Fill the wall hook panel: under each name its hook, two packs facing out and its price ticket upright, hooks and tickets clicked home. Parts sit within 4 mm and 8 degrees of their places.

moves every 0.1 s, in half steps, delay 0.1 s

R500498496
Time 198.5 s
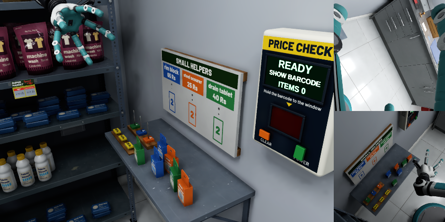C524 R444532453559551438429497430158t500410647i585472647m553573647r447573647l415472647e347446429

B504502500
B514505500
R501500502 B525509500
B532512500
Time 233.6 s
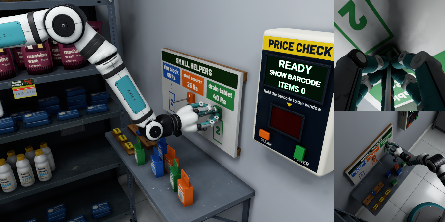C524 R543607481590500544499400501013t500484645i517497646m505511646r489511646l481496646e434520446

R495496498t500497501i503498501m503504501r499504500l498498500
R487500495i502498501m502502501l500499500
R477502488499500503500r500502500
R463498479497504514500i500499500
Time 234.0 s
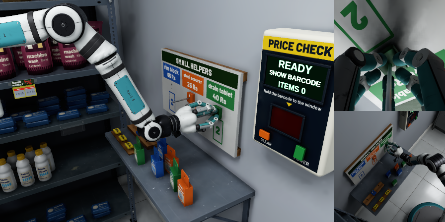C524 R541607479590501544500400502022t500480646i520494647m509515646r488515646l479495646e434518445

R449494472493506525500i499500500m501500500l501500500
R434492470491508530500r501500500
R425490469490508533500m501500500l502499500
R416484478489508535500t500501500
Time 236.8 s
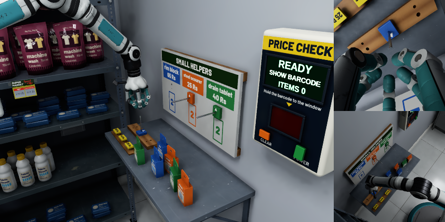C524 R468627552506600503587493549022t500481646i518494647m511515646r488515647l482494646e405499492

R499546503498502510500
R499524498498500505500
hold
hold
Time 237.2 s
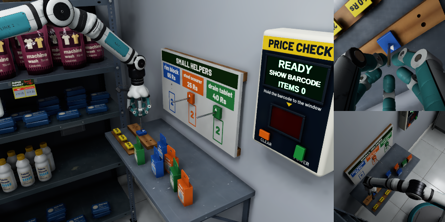C524 R467636554499600499588501548022t500481646i518494647m511515646r488515647l482494646e409513495

R501496497
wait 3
R500498496
R502498495
hold
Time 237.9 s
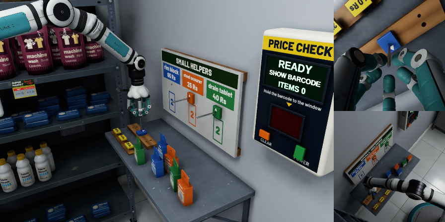C524 R467636553499600500588501548022t500481646i518494647m511515646r488515647l482494646e409514495

hold
hold
R498506496
R497518497502502499500
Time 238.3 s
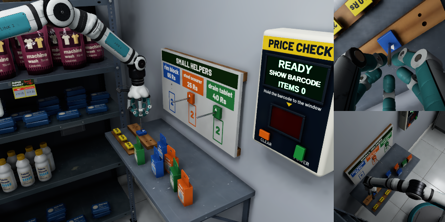C524 R468636553499600500588501548022t500481646i518494647m511515646r488515647l482494646e409514495

R497534499
R497548499
R499556498
R498556496
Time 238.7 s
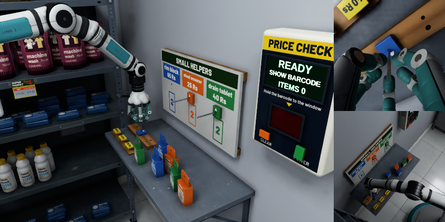C524 R467647554499600500588500547022t500481646i518494647m511515646r488515647l482494646e410522496

R498550496501500497500
R498540496
R498528496
R499518498
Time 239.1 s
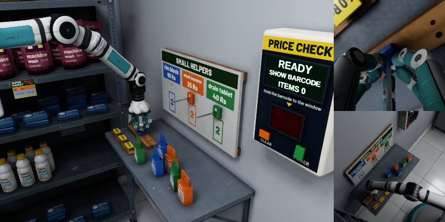C524 R467656553500600500588499547022t500481646i518494647m511515646r488515647l482494646e410529497

R499508498
hold
Rt500501500i499501500m499499500r501499500l501501500
Rt500504500i496502500m497496500r503496500l504502500
hold
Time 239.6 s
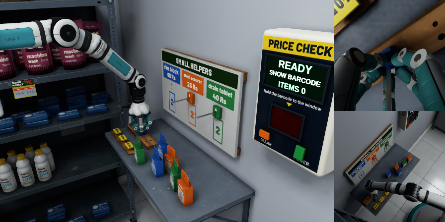C524 R467658554501600500588499547021t500482646i517494647m511515646r489515647l482494646e410531497

Rt500504500i495502500m497496500r503496500l505502500
Rt500504500i495502500m497496500r504496500l505501500
Rt500504500i495502500m497496500r504496500l505501500
Rt500504501i495502500m497496500r504496500l505502500
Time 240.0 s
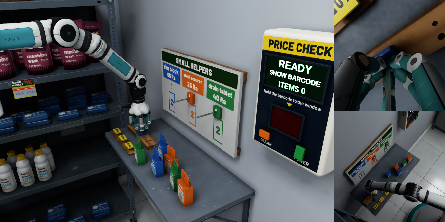C524 R467658554501600501588499547010t500487646i512496647m508510647r492510647l487496647e410531497

Rt500505500i494502499m497495499r504495499l506502499
Rt500506500i493503501m495494501r505494501l507502500
Rt500507499i492503501m495493501r505493501l508503501
Rt500507495i489504494m493491494r507491494l510503493
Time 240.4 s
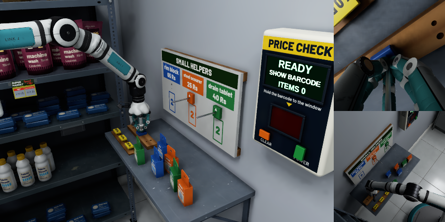C524 R467657554501600501588499547004t500489649i510496650m506508650r494508650l489496649e410531497

Rt500517488i477508480m486480480r515481480l524508480
Rt500525480i466511465m481473467r521472466l534511466
Rt500526480i466511465m480473467r521471466l535512465
Rt500525481i467511468m481473470r520472469l534512468
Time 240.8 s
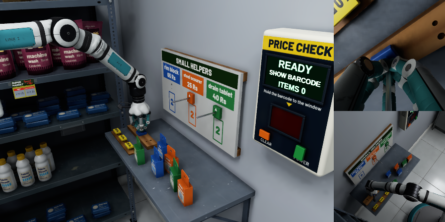C524 R467658554501600500588499547000t500492646i507498647m504506647r495506647l492497647e410531497

Rt500524482i467510469m481474472r519472471l533511469
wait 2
R498490496
R498476496
R503458497509500496500t500519487i473508477m486479481r515477480l529508476
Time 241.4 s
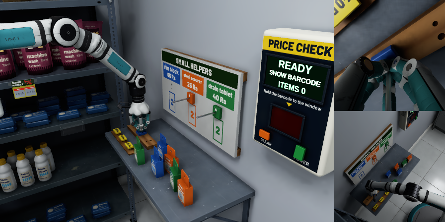C524 R467656554501600500588499547000t500492646i507498646m504506646r495506647l492498646e410529497

R505446496517500488500t500517489i475508480m487482484r513479483l526507479
R509444496522500481500i475508479
R514448496525500478500t500517488l527508478
R517452495525500476500
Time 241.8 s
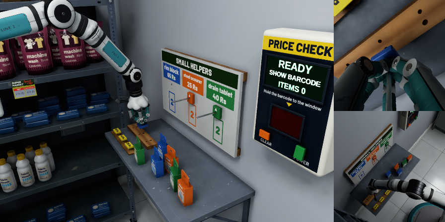C524 R469646554511598514587484546000t500492646i507498646m504506647r495506647l492498647e410515495

R518456496524500474500
R516458497523500473500
R516460497522502471500m487482484r512479483l528508477
R518462496521502469500
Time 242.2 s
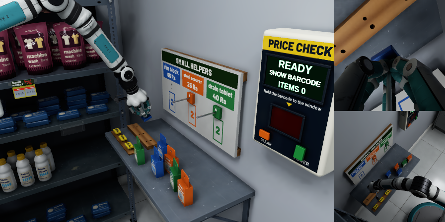C524 R474635554533589532581456539000t500492646i507498646m504506647r495506647l492498646e407500490

R518464496519502470500
R518464496519502470500i474508478m488482485
R519464498519502470500
R518468496519502468500t500519487i472508476m487481484r512478482l530509474
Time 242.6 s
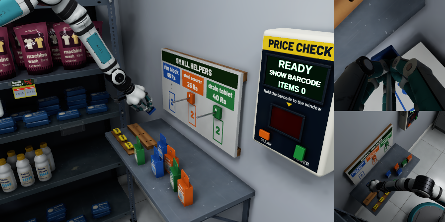C524 R478628554550575543570435531000t500492646i507498646m504507647r495506647l492498646e406496489

R519468498516502467500t500517488i474508478m488483486r511480484l528509476
R517468499514502468500t500519488i472508476m487482485r512478483l530509474
R517468499514504468500t500517488i473508477m488483486r511480484l529509475
R517468499513504466500t500520486i471509474m486480483r513477481l532510472
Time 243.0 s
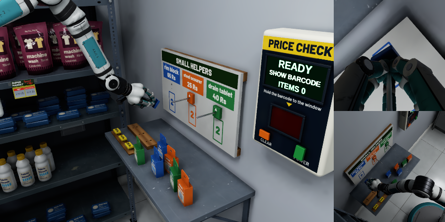C524 R483621555567555550552417521000t500492646i507498646m504507647r495507647l492498646e406496490

R519470498513504466500t500517488i473508477m488483486r510480484l529509475
R520470500513504466500t500520486i470509473m486481483r512477481l532510471
R522470499513506466500t500522484i468510470m485478480r514474478l534510467
R522470501513506464500t500521485i469509472m486479482r513475480l534510469
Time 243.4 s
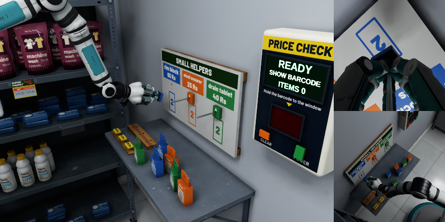C524 R488614555580531552530405511000t500493646i507499646m504507647r495507647l492498646e406501492

R520474502512508467500t500522484i468509470m485478481r514474478l535510467
R520478502511508471500t500524482i465510466m483476477r516472475l536511464
R519482503510506474500t500522484i468510470m485478481r514474479l534510467
R514488503507504482500t500519486i470509473m487481484r512477482l532510471
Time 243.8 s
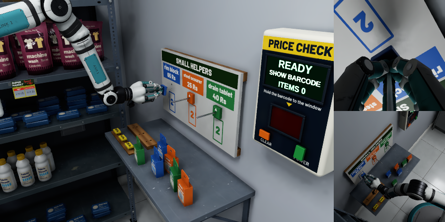C524 R493608556588504548504400501000t500493646i507499646m504507647r495507647l492498646e408512495

R509494500504502489500t500517489i473508477m489484488r509480486l529509475
R504496498502500495500l530509474
R499498498501500497500m489485488l531509473
hold
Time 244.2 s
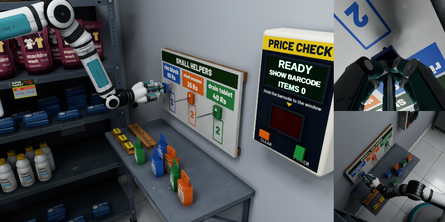C524 R495607557588499547499400499000t500493646i507499646m504507647r495507647l492499646e409515496

hold
R501498497
R505498498498500496500
R508500499497502493500
R509500500498502495500t499517488i472508476l531509472
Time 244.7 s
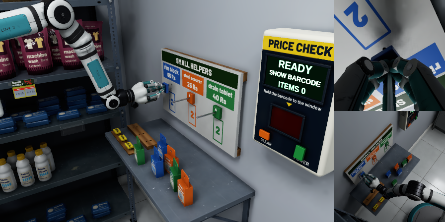C524 R495607557588498547498400500000t500493646i507499646m504507647r495507647l492499646e409516496

R510498502
R509498500
R510496502
R510496502t499517488r508480486l532509470
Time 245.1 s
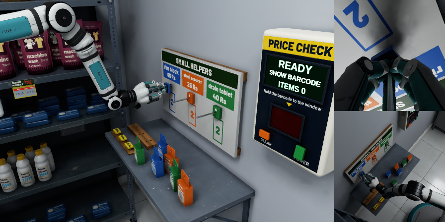C524 R497607558588496547495400501000t500493646i507499646m504507647r495507647l492499646e409519496

R510498502
R510498502
R510498502
R509498500
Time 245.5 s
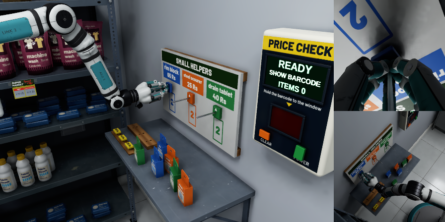C524 R500607560588496547495400501000t500493646i507499646m504507647r495507647l492499646e410520496

R507498501
R508498503t499517488i471507475m490485488r508481487
R512498503t499519486i469508471m488483486r510478484l535510466
R516498506t499522484i466509468m486480484r512475481l537511462
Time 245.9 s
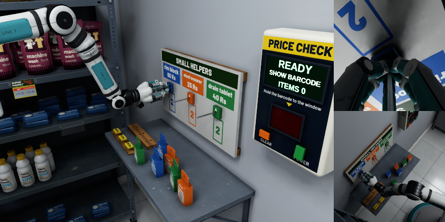C524 R501607560588496547495400501000t500493646i507499646m504507647r494507647l492499646e410521496

R519498509t499524482i464510464m485478481r514473478l539511459
R522498510t500523482i468509470m480471469r522471468l533509470
R527498512
R531498515r522471469
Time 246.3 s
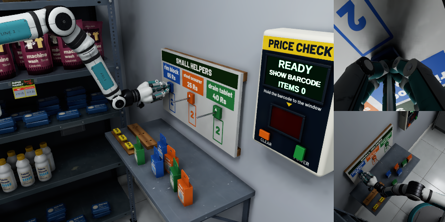C524 R501607560588496547495400501000t500493645i507499646m504507646r495507647l492499646e410522496

R533498516
R505500502
hold
hold
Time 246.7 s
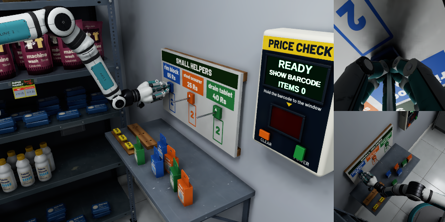C524 R501607560589496546495400501000t500493645i507499646m504507646r495507646l492498646e410522496

hold
hold
hold
R506498499
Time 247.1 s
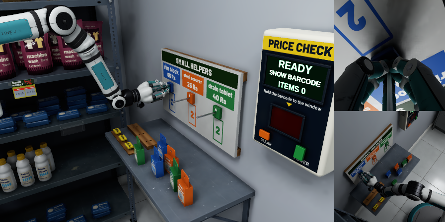C524 R501607560589496546495400501000t500493645i507499646m504507646r495507646l492498646e410521496

R504498498
hold
R502498499
hold
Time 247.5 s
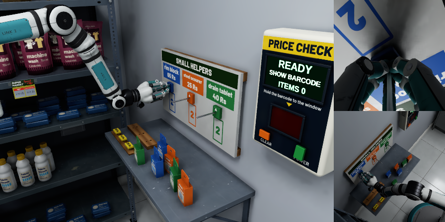C524 R501607560589496546495400501000t500493645i507499646m504507646r495507646l492498646e410521496

hold
R498498496500500500500
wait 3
Rt500515490i479506484m487481484r514481484l522506484
Rt500503499i496501498m498496498r503496498l504501498
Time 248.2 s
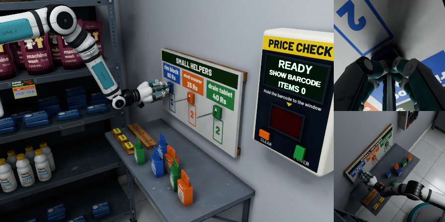C524 R501607560589496546495400501000t500493645i507499646m504507646r495507646l492498646e410521496

Rt500499500i501500500m499500500r501500500l499500500
Rt500499500i502500500m499501500r499500500l498500500
R501498497t500499499i502500499r499500499l498500499
Rt500498499i502500499m499500499r498500499l498500499
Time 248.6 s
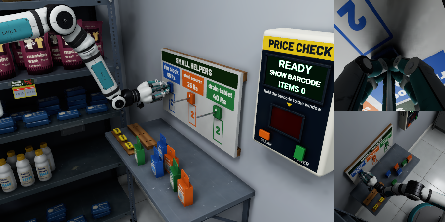C524 R501607560589496546495400501004t500491646i509498647m504509647r494508648l489498647e410520496

Rt500495499i505499499m502503499r496503499l495499499
Rt500492500i508498500m505506499r494506499l493498500
Rm506506499
Ri505498501m504503500r498504500l496498501
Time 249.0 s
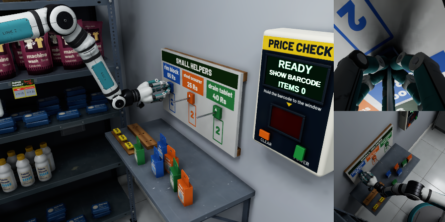C524 R501607560589496546495400501014t500484645i515497645m507512646r489512646l484497646e410520496

R496496495t500496501i504498501m503503501r499503501l497498501
R488498492t500494501i506497501m504505501r498505501l495497501
R473498483499500503500t500491500i508496500m506507500r495507500l492497500
R450498471497500508500t500490500i510496500m507509500r494509500l490496500
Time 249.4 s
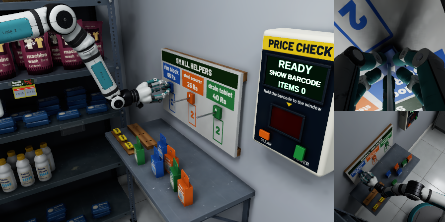C524 R499607559589496546495400501026t500478646i521494647m511516646r487517647l479494647e410520496

R432496460495502513500t500489500i511496500m507510500r494509500l489496500
R424504446493504518500t500489500i511496500m507510500r493510500l489496500
R426512434493504523500t500489500i511496500m507510500r493510500l489496500
R435522426491504524500t500489500i511496500m508510500r493510500l489496500
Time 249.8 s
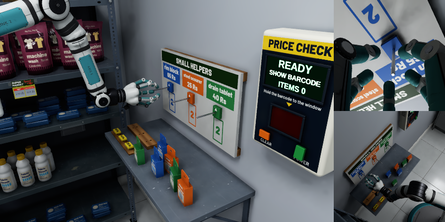C524 R484609549589509545507400506052t500465646i533489646m519527646r480527646l467490647e406508496

R443530420491506524500t500489500i511496500m508510500r494510500l489496500
R450536415490506526500t500489500i511497500m507510500r494510500l489496500
R453538413490506528500t500490500i510497500m507509500r494509500l490497500
R456538414490506526500i507498500
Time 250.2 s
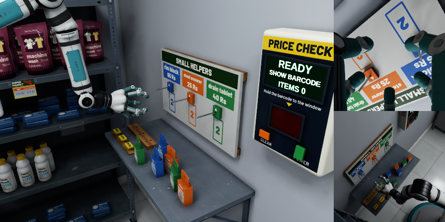C524 R472616532587529540526404513080t500451646i546485646m528539646r472539647l454485647e404499493

R459540415490506526500
R462542414490506526500l498499500
R464544413490504526500r499501500
R464548413490504526500
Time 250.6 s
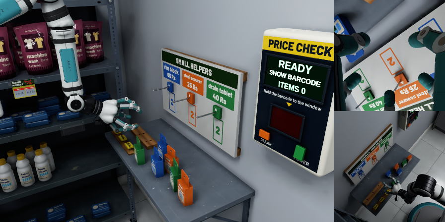C524 R463626513580549534545413519091t500447646i551484646m532543646r469543647l449484647e406494488

R470548417491504524500
R478548429493504518500
R488542447494504516500
R500530470496502511500
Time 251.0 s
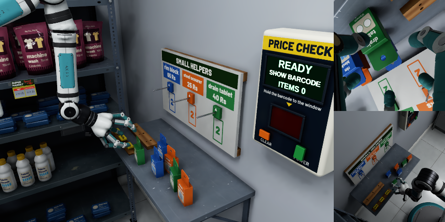C524 R457638497572563528559423522091t500447646i551484646m532543646r469544647l449483647e412495481

R508518488
R505508496
hold
R499498498
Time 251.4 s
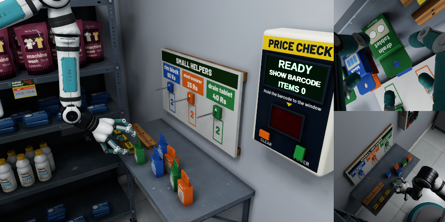C524 R458641494570566527562425523091t500447646i551484646m532543646r469544647l449483647e415498478

hold
R502500499
R507506501499502503500
R518516505
R528528510
